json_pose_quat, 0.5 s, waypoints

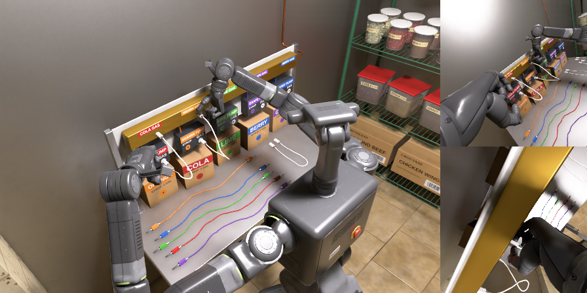R 595 -17 350, 18 83 -53, 1 -54 -84, 2, tips 15 35 106, 18 59 108, 7 45 63, -11 43 56, -22 42 51. L 337 309 459, 21 -43 -88, -78 47 -41, 18, tips 17 -24 106, 17 -70 108, 6 -44 74, -10 -40 66, -22 -40 59. Base. Camera -322 581 1103, 61 -46 -64, -64 -77 -6
{"right": {"position": [0.595, -0.017, 0.350], "rotation": [0.479, -0.873, 0.040, -0.082], "gripper": 0.002, "thumb": [0.015, 0.035, 0.106], "index": [0.018, 0.059, 0.108], "middle": [0.007, 0.045, 0.063], "ring": [-0.011, 0.043, 0.056], "little": [-0.022, 0.042, 0.051]}, "left": {"position": [0.337, 0.309, 0.459], "rotation": [0.007, 0.454, -0.857, 0.245], "gripper": 0.018, "thumb": [0.017, -0.024, 0.106], "index": [0.017, -0.070, 0.108], "middle": [0.006, -0.044, 0.074], "ring": [-0.010, -0.040, 0.066], "little": [-0.022, -0.040, 0.059]}, "base": [0.000, 0.000, 0.000]}

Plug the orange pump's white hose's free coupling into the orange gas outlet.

{"right": {"position": [0.596, -0.016, 0.351], "rotation": [0.481, -0.872, 0.038, -0.085], "gripper": 0.000, "thumb": [0.021, 0.059, 0.089], "index": [0.024, 0.033, 0.088], "middle": [0.007, 0.045, 0.062], "ring": [-0.010, 0.043, 0.056], "little": [-0.021, 0.041, 0.051]}, "left": {"position": [0.339, 0.310, 0.459], "rotation": [0.008, 0.455, -0.857, 0.244], "thumb": [0.016, -0.024, 0.106]}}
